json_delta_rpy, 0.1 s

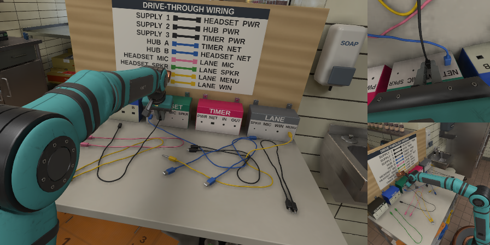R 861 -264 55, 48 -14 -87, 27 96 0, 12. Base. Camera -28 -227 490, 88 -14 -46, -12 -99 6

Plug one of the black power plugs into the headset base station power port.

{"arm": {"position": {"x": -1.0, "y": -0.1, "z": -0.2}, "rotation": {"roll": 0.1, "pitch": -0.6, "yaw": -0.2}, "grip": 0.21}}
